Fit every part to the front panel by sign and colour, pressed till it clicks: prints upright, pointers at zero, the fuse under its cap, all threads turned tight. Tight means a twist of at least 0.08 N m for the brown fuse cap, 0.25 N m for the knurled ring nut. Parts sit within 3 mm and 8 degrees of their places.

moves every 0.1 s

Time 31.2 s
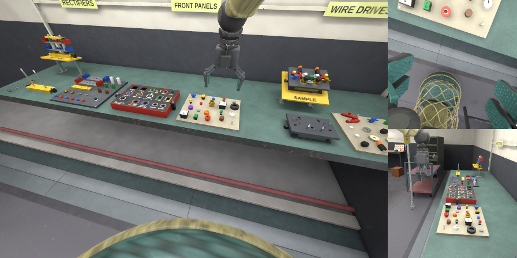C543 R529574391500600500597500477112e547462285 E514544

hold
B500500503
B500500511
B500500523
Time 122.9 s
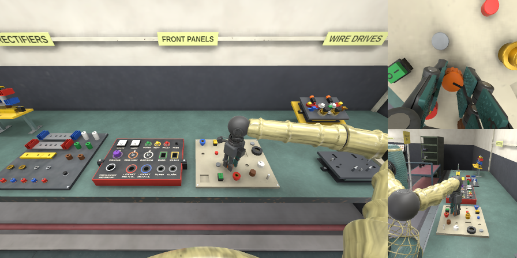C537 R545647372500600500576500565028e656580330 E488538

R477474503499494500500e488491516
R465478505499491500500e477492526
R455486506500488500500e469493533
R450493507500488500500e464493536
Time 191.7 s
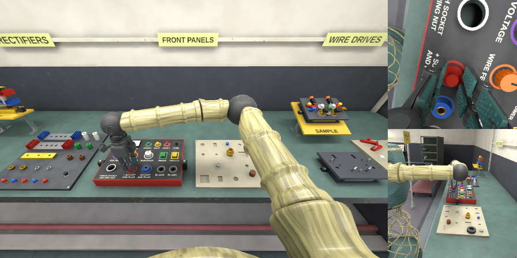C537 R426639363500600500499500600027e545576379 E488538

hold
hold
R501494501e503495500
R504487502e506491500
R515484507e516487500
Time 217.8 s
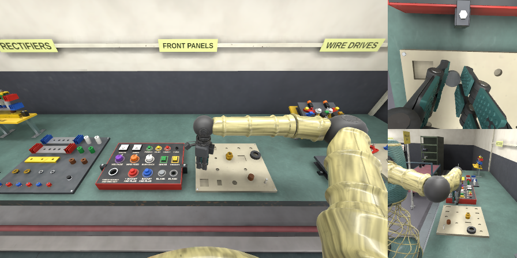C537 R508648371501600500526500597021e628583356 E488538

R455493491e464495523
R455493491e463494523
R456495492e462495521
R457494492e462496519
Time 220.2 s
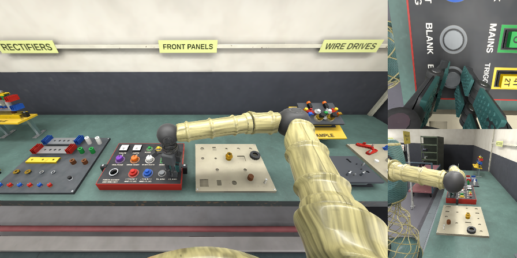C537 R475651364500600501526499597021e594585373 E488538

hold
hold
R500511501
R500504501
R500502501
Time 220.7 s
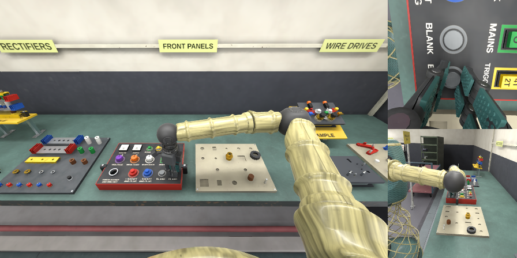C537 R476651363500600500525500597021e595584373 E488538

R499500501
hold
hold
R499500501500500500512
Re502501499
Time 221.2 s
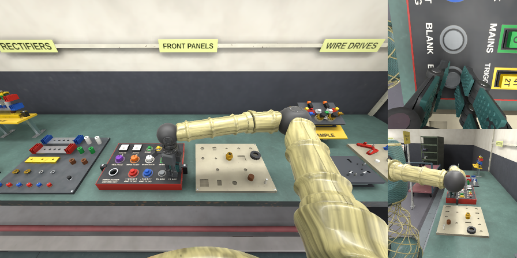C537 R476651363500600500526500597021e594584373 E488538

hold
hold
hold
hold
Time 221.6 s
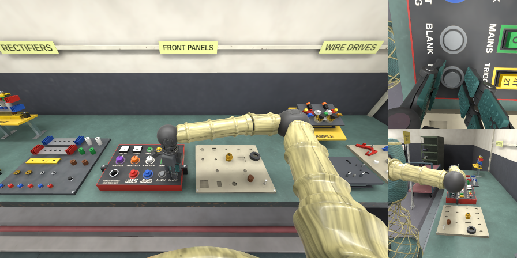C537 R475653363500600500526500597033e595587372 E488538

hold
R501494501
R505487503
R517486508499498500500e521490493
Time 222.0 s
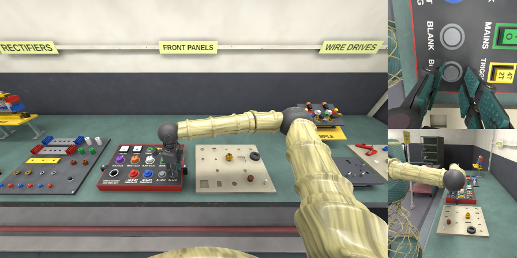C537 R477649364500600500525500597033e596585372 E488538

R530490514499497500500e534493487
R541495519500496500500e543493482
R548500521500496500512e548494478
R550501521500495500500e549496475
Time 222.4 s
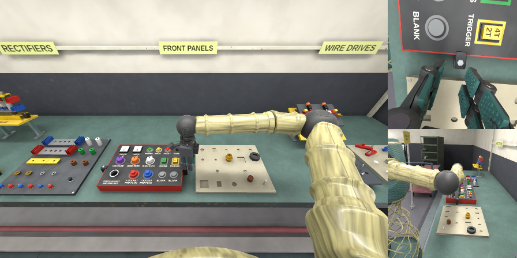C537 R496646372500600500519500598039e613582365 E488538

R549500522500495500500e546496473
R549500522500495499500e543495472
R549502522500495499500e541494471
R549505521500495499500e539497470
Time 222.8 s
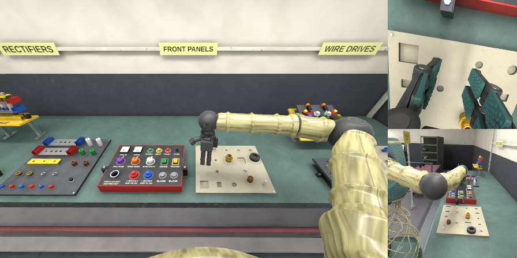C537 R519648382500600500511500599045e632583354 E488538

R550504522500495500500e537498469
R550502523500496500500e535495469
R548503521500496499500e531498470
R542500520500495499500e526497473
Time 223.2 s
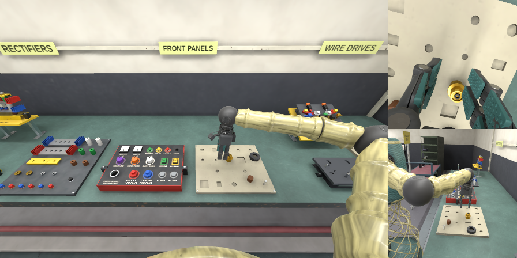C537 R540649391500600500504500600045e646584341 E488538

R535504516500495500500e521497478
R524508511e516499484
R514507508500498499500e510501489
R506503505
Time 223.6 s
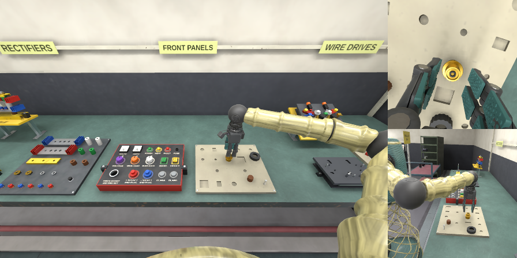C537 R549650395500600499499501600045e651583335 E488538

hold
hold
hold
R499508501
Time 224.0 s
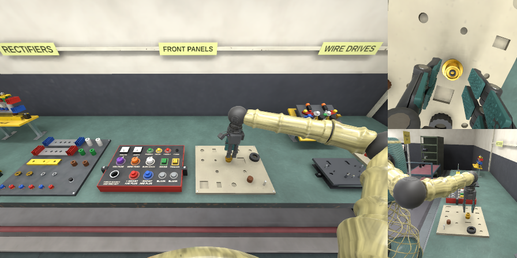C537 R550651395500600500499500600045e651583335 E488538

R499514500
R499517501
R499516502
R499513501
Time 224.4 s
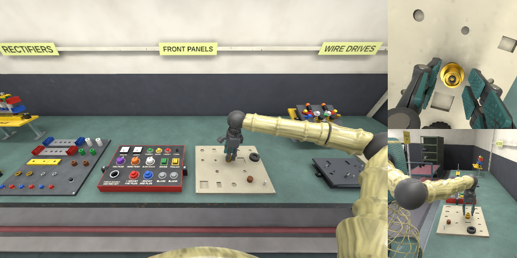C537 R550657395500600499499501600045e651585335 E488538

R499509500
hold
hold
R500501501500500500460
R500502501500500500460
